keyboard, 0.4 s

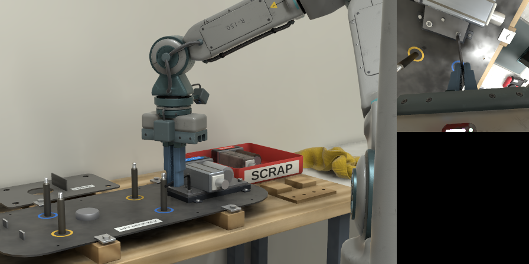R -44 304 1137, 1 100 -2, 88 -1 -48, 5. Camera 1192, 0 19 98, 100 0 0

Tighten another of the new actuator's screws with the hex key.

> d9 s4 q10 x4
